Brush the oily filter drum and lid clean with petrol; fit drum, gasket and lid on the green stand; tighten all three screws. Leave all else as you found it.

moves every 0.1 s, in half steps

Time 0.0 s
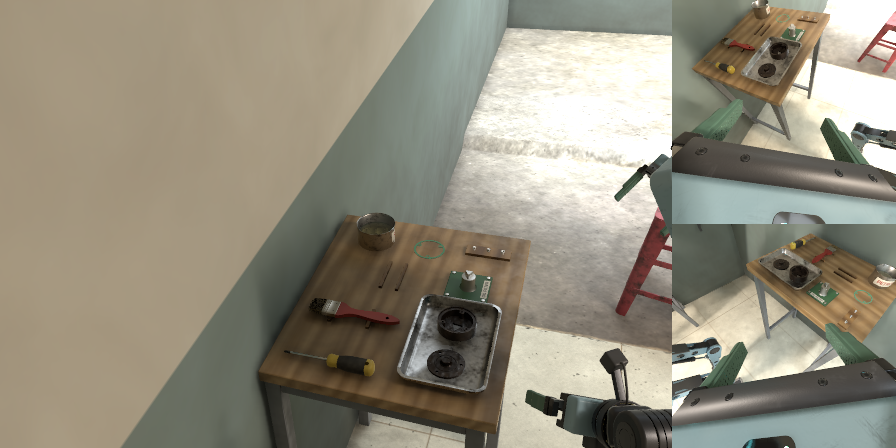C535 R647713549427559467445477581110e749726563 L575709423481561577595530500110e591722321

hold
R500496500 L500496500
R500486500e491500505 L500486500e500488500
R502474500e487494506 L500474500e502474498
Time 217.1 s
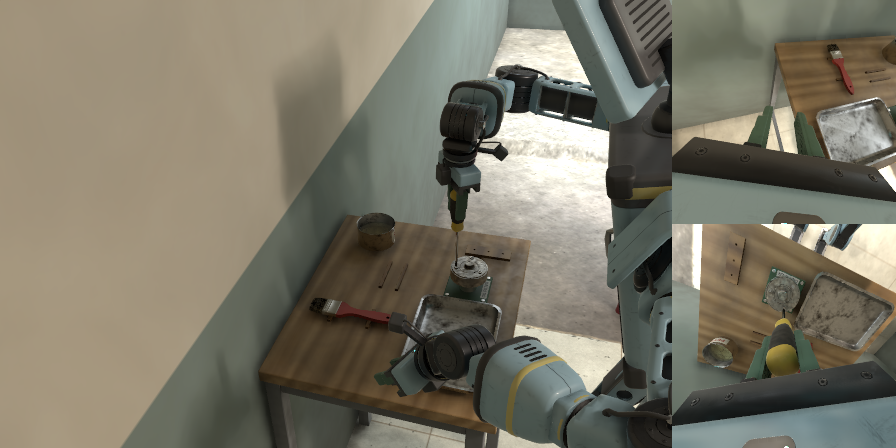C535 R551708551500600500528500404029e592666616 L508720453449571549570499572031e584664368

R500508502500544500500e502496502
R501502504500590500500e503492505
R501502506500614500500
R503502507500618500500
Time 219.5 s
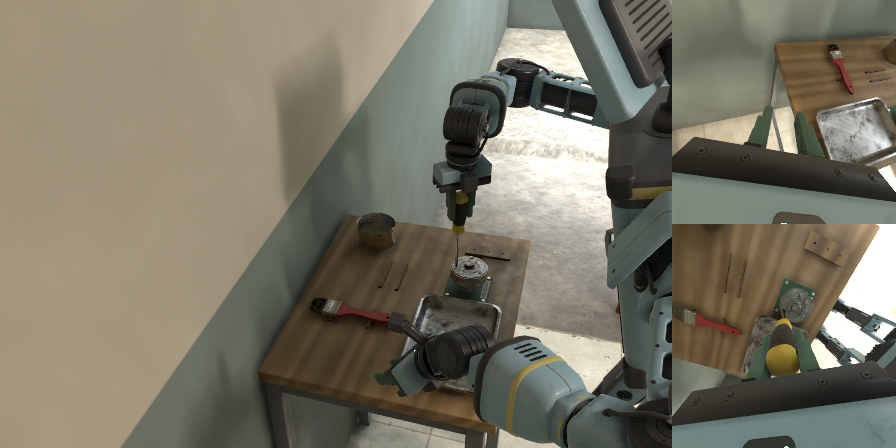C535 R552709550500600500597500525029e592662616 L508720453449571549570499572031e584664368

R500502500
hold
hold
R500496500
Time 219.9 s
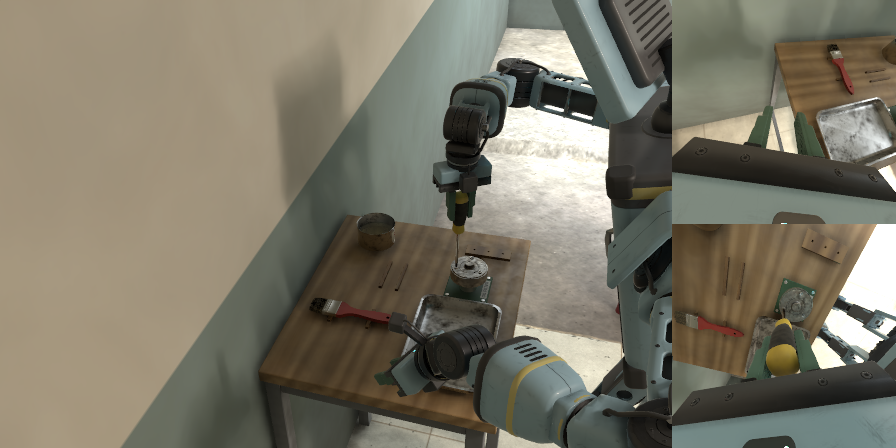C535 R552709550500600500597500523029e592662616 L508720453449571549570499572031e584664368

R500490500500492500500
R502488500500452500500e502488500
R504494501500408500500
R506498503502386500500
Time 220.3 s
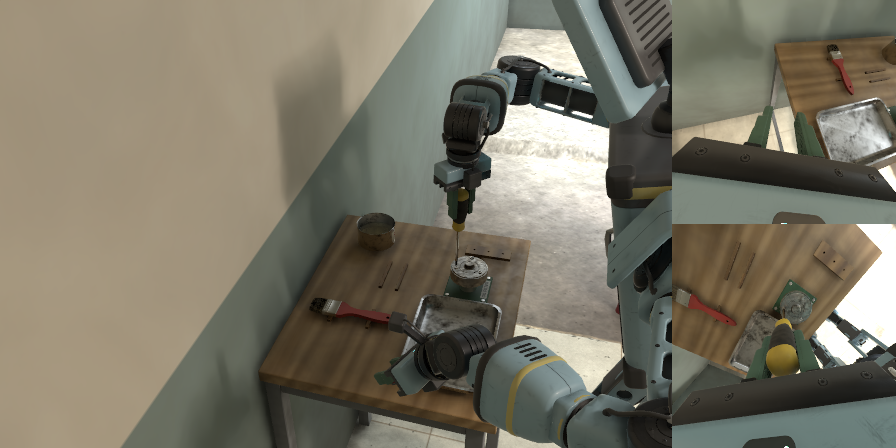C535 R553707550500600500583500555029e592661616 L508720453449571550570499572031e584664368

R506500503500382500500
R503500505500382500500
R501500506500384500500
R501500506500384500500
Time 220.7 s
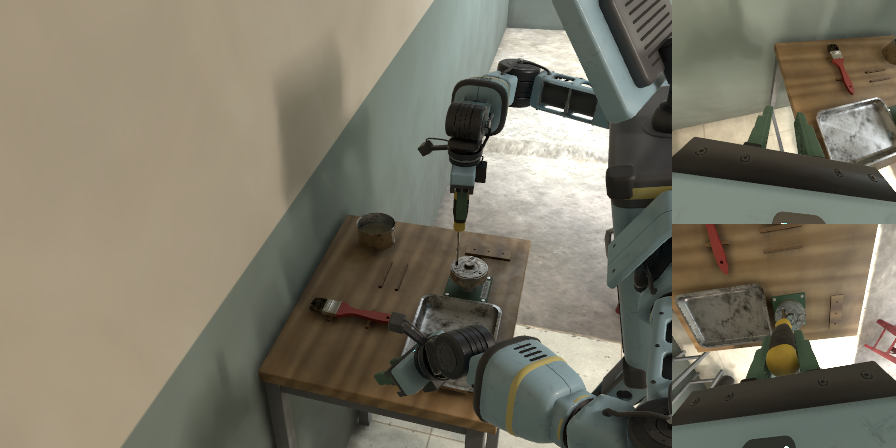C535 R554708551500600500522500598029e593663617 L508720453449571549570499572031e584664368

R499500504500382500500
R499500504500382500500e502500502
R497500506500384500500
R497500506500384502500
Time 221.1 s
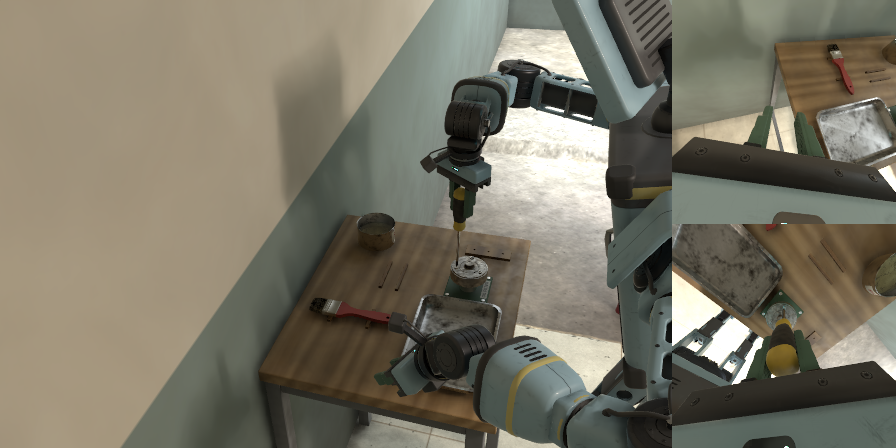C535 R553708552500600500431500573029e593663618 L508720453449571549570499572031e584664368

R495500503500382500500
R495498503502382500500
R494498501502382500500
R494500499500382500500e498498498
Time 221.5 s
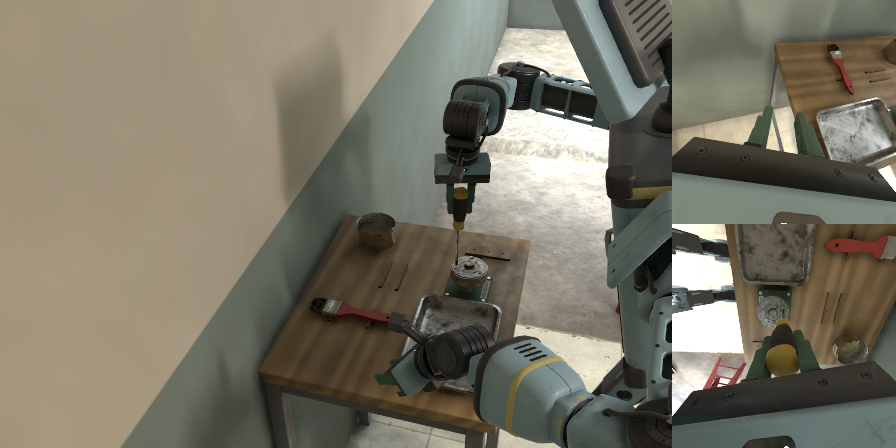C535 R552707553500600500400500494029e593665618 L508720453449571549570499572031e584664368

R496500499500382500500
R496500499500384500500
R496500497500384500500
R495500495500384500500
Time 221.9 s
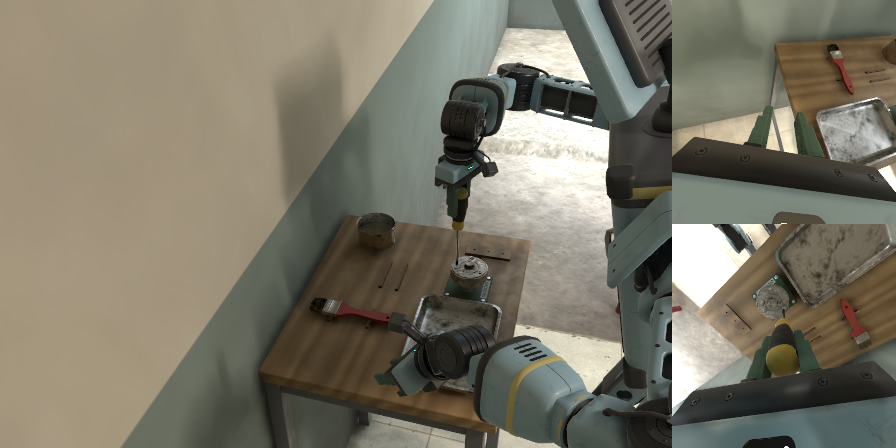C535 R552708552500600500441500420029e592665617 L508720453449571549570499572031e584664368

R497500495502382500500
R499502494502382500500
R499502494500390500500
R498506498500432500500
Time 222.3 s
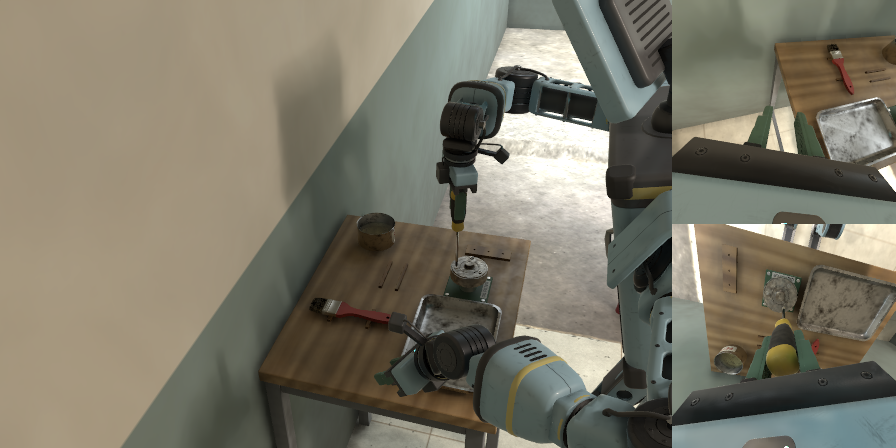C535 R551708551500600500522500402029e591666616 L508720453449571549570499572031e584664368

R500510500500484500500
R502508502500544500500e502496502
R501504504500592500500
R501502506500612500500
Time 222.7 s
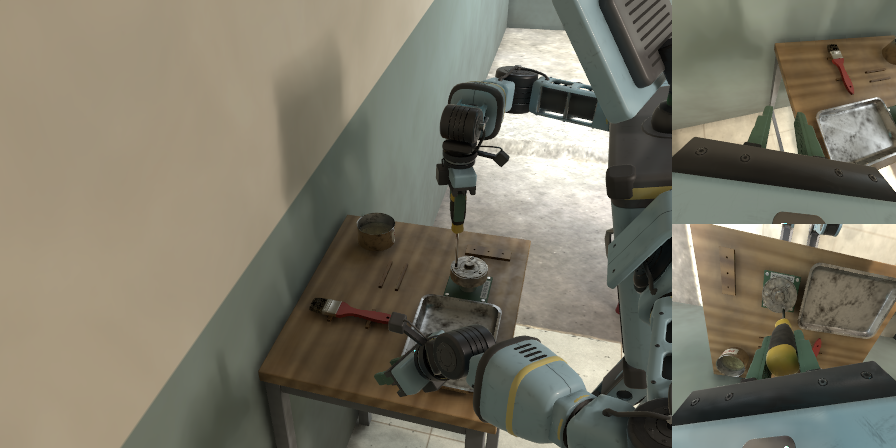C535 R551709551500600500508500400029e592666616 L508720453449571549570499572031e584664368

R503502505500616500500
R503502505500618500500
R504502503500616500500e503490505
R506502503500618500500e507470507
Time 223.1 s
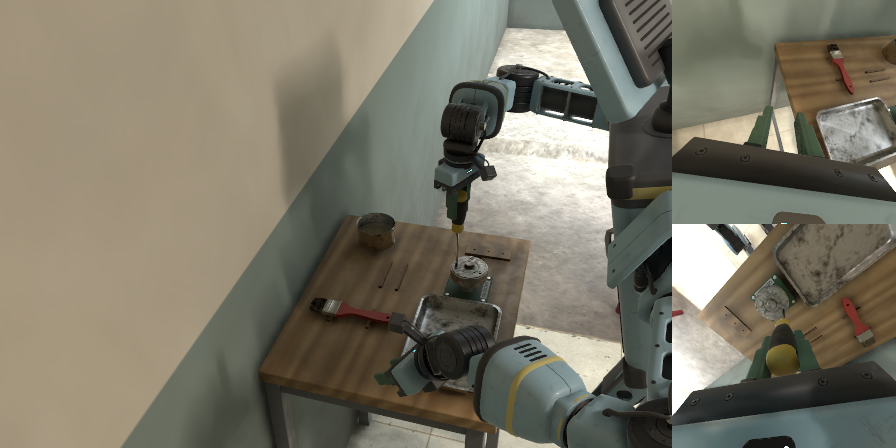C535 R552709552500600500429500429029e593665617 L508720453450571549570499572031e584665368

R506502501500618500500
R506502501498618500500
R506502499498616500500e502492502
R505502497498616500500
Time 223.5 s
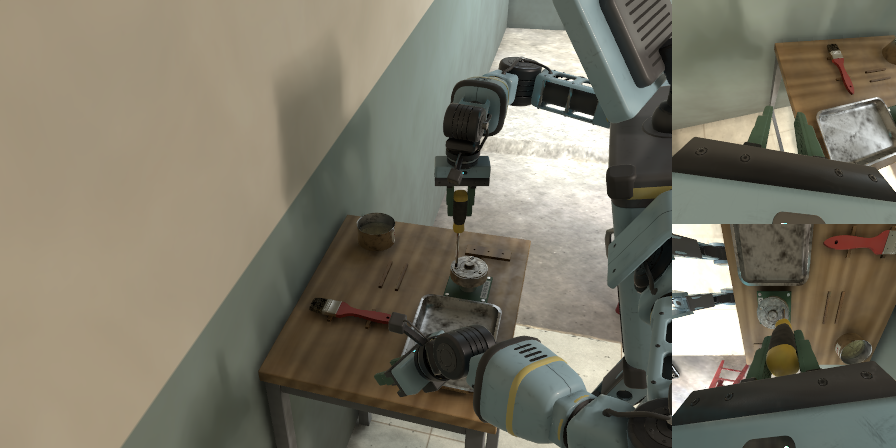C535 R553709553500600500402500519029e594662618 L508720453450571549570499572031e584665368

R505502497500618500500
R503502494500618500500
R503502494498618500500
R501502494498616500500
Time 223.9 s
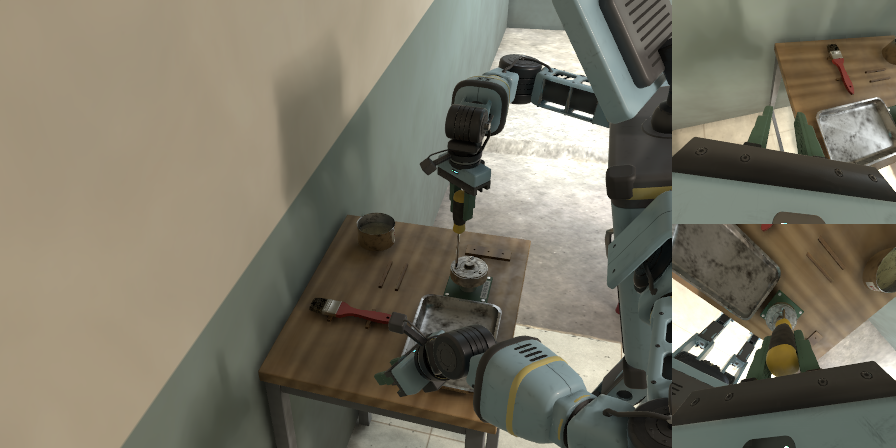C535 R554709552500600500452500588029e593660618 L508720453449571549570499572031e584664368

R501502494498616500500
R499502494500618500500e499488496
R497502493500618500500
R497502495500616500500
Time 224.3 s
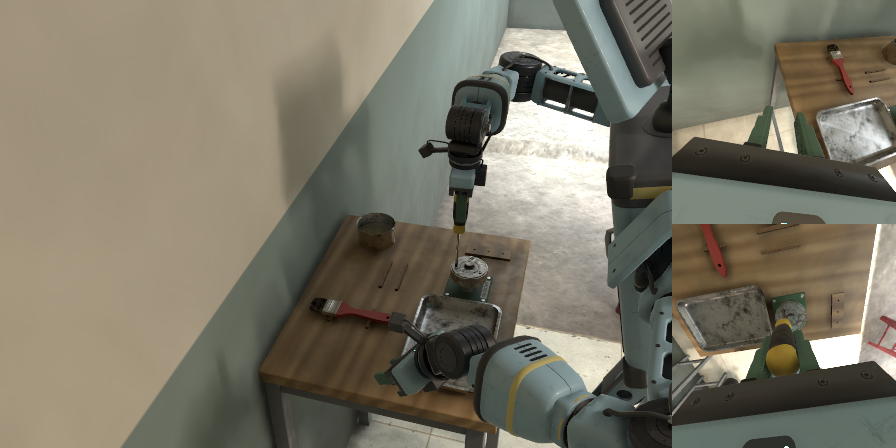C535 R554709551500600500526500597029e593659617 L508720453449571549570499572031e584664368

R496502497498616500500
R494502497498618500500
R494502497500610500500
R496502497500570500500
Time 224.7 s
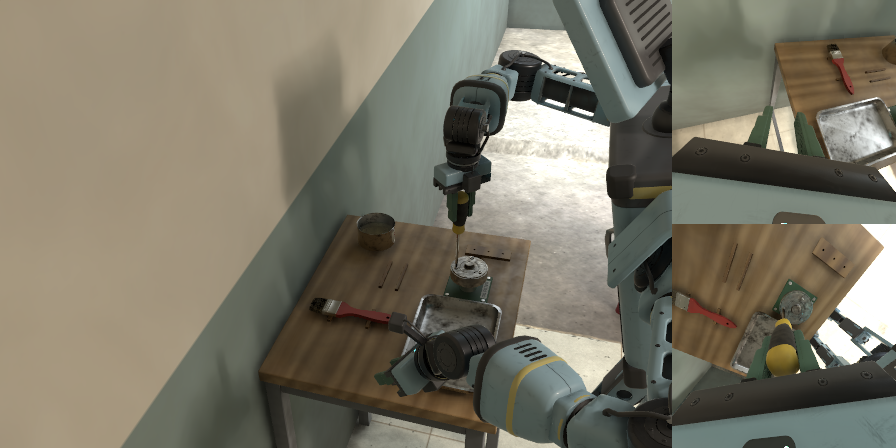C535 R553709550500600500594500534029e593658616 L508720453449571549570499572031e584665368

hold
hold
hold
R500494500
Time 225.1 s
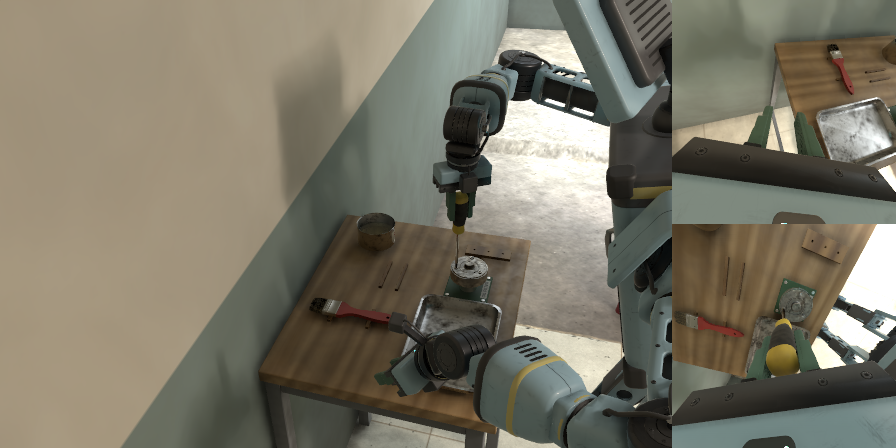C535 R552709550500600500597500523029e592657616 L508720453449571549570499572031e584665368

R500490500500492500500
R502490500500452500500
R504494501500406500500e502498502
R506498503500386500500
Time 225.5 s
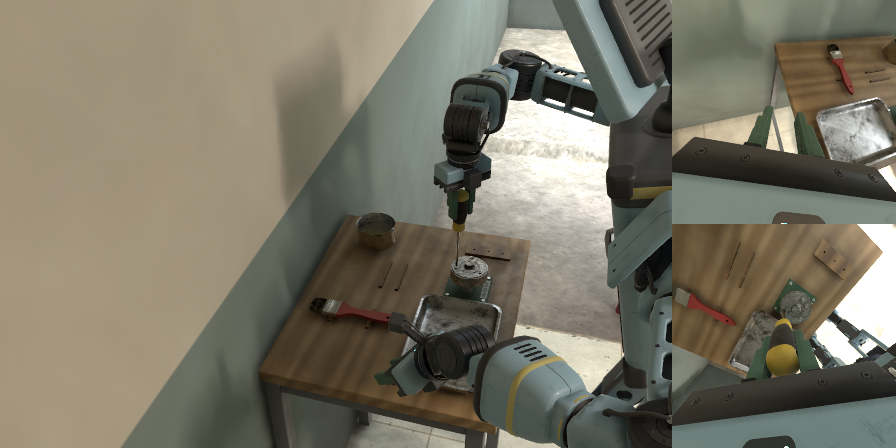C535 R553708550500600500589500546029e593657617 L508720453449571549570499572031e584664368

R503500505502384500500
R503500505502384500500
R503500505500384500500
R501500504500384500500
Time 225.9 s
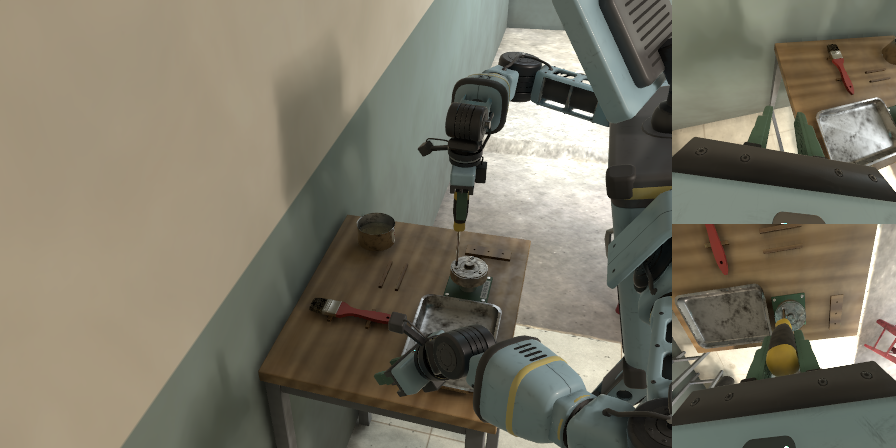C535 R554708551500600500522500598029e593659617 L508720453449571549570499572031e584664368

R499500506500382500500e503504505
R499500506500382500500
R497500506500382500500
R497500504500382500500
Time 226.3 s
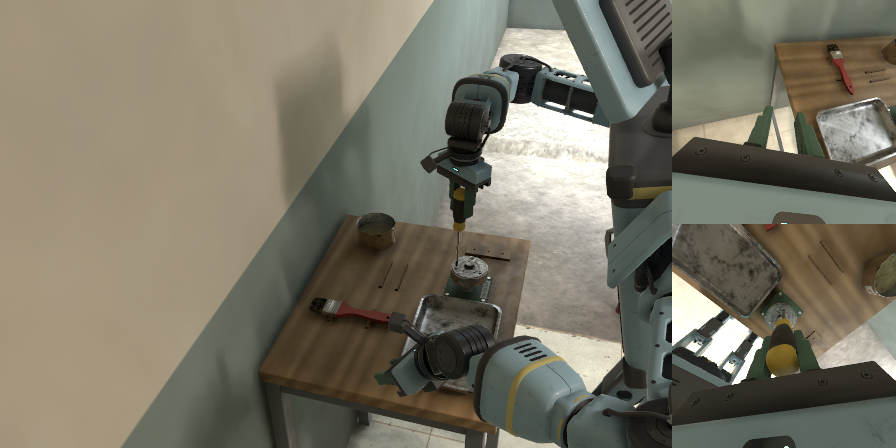C535 R554708552500600500431500572029e594661618 L508720453449571549570499572031e584664368

R495498503500384500500
R495500503500384500500
R494500501502384500500e498500498
R494500499502382500500
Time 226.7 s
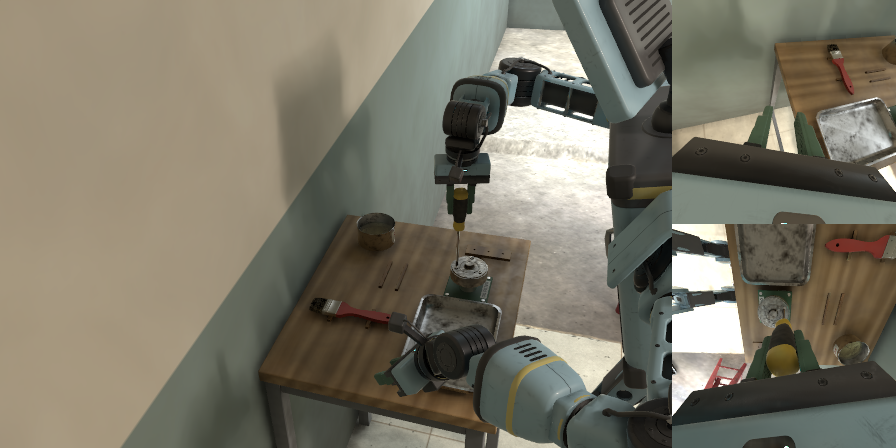C535 R553708553500600500400500494029e593662618 L508720453449571549570499572031e584664368

R494498499500382500500
R496500499500382500500
R496500497500382500500
R497500495500382500500
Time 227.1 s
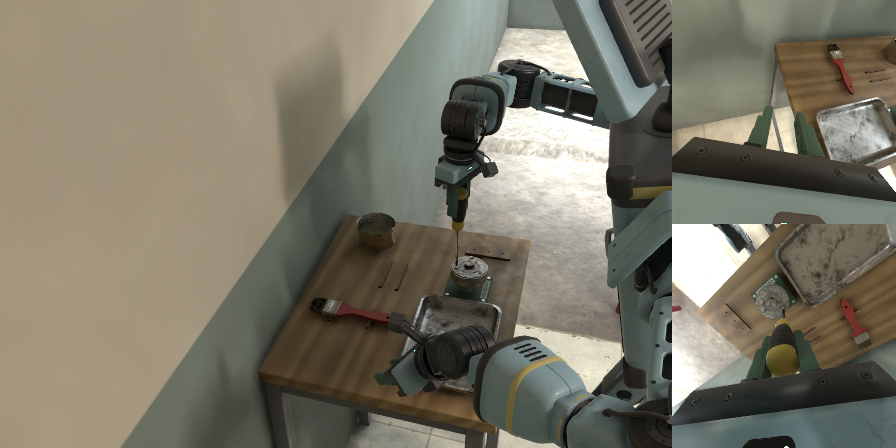C535 R551708552500600500441500419029e593663617 L508720453449571549570499572031e584665368

R497500495500384500500e497498495
R499502494502384500500
R499502494502390500500
R501508496500430500500
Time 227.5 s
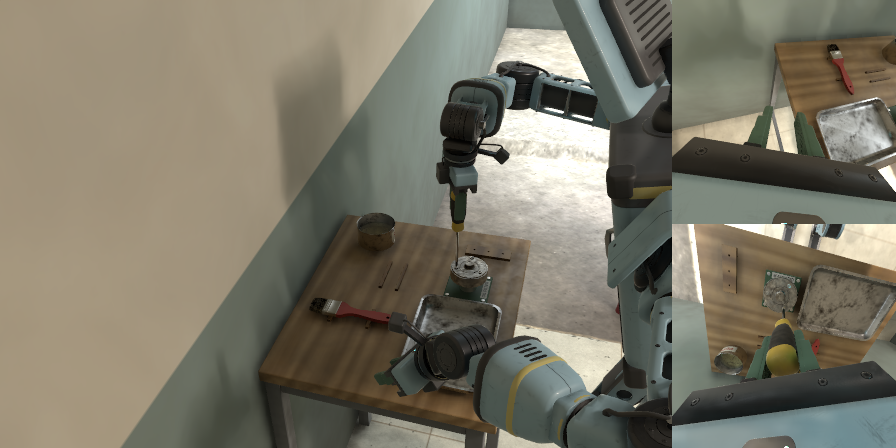C535 R551708551500600500521500402029e592664616 L508720453449571549570499572031e584665368

R500510500500482500500
R499508504500544500500
R499502504500592500500
R501502506500614500500
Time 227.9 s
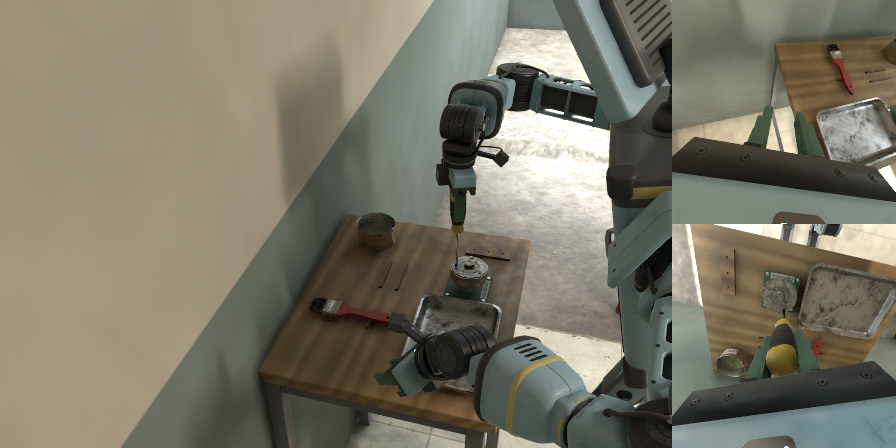C535 R551709552500600500498500400029e592665616 L508720453449571549570499572031e584665368

R503502507500616500500
R503502505500616500500e505492507
R506502503500618500500
R506502503500618500500
